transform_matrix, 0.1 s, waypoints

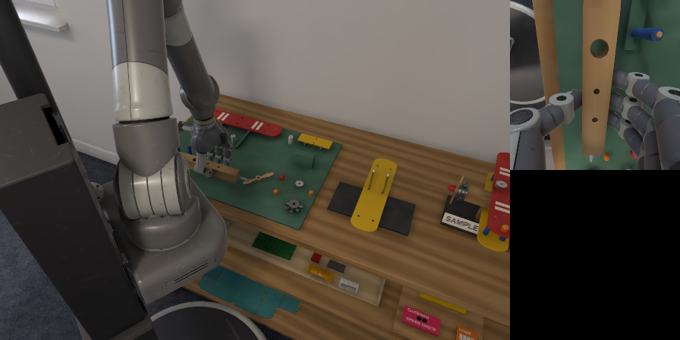R 316 308 843, 5 3 -100, 86 51 6, 27, tips 0 -26 175, 30 24 177, 0 24 178, -30 24 177. Base. Camera -50 -518 1636, 40 63 -67, 84 -55 -2
matrix: -0.512 0.857 0.054 0.316 0.859 0.511 0.032 0.308 0.000 0.063 -0.998 0.843; gripper: 0.027; thumb: 0.000 -0.026 0.175; index: 0.030 0.024 0.177; middle: 0.000 0.024 0.178; ring: -0.030 0.024 0.177
base: 0.000 0.000 0.000

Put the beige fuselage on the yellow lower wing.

matrix: -0.512 0.857 0.053 0.316 0.859 0.511 0.031 0.308 -0.001 0.061 -0.998 0.848; gripper: 0.012; thumb: 0.000 -0.009 0.169; index: 0.030 0.014 0.174; middle: 0.000 0.015 0.175; ring: -0.030 0.014 0.175
